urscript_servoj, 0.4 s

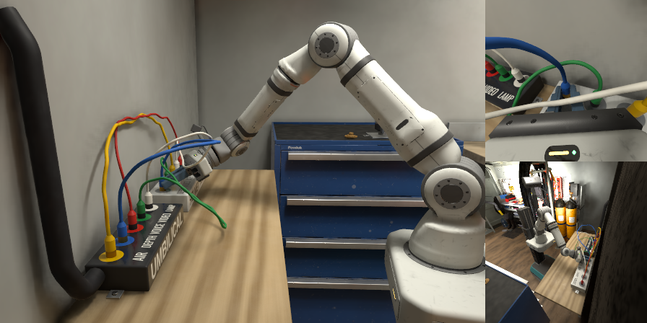R joints 17 38 100 98 47 -133, 748 -38 71, 72 54 -44, 60 -80 -1, 15. Torso joints 419. Camera 297 844 379, 25 -94 -25, -97 -26 0
servoj([0.2926, 0.6652, 1.7501, 1.7155, 0.8215, -2.3151])
rq_move(220)
set_torso([0.419])

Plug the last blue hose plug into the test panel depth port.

servoj([0.2920, 0.6636, 1.7488, 1.7091, 0.8175, -2.3079])
rq_move(254)
